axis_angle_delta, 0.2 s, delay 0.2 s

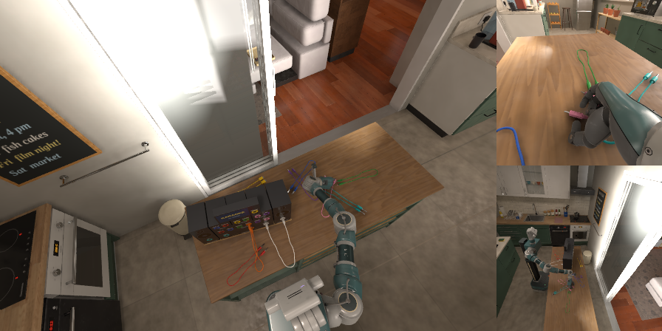R 747 -358 860, 53 -17 -83, -29 -96 1, 17, tips 17 23 107, 17 67 108, 7 44 74, -10 40 66, -21 39 59. Base. Camera 95 43 2213, 54 5 -84, -13 -98 -14

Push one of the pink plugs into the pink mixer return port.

position: 0.1 0.0 -0.4; gripper: 1.1; thumb: 0.0 0.4 0.0; index: 0.0 0.0 0.1; middle: 0.0 0.0 0.1; ring: 0.0 0.0 0.1; little: 0.0 0.0 0.0
base: 0.0 0.0 0.0
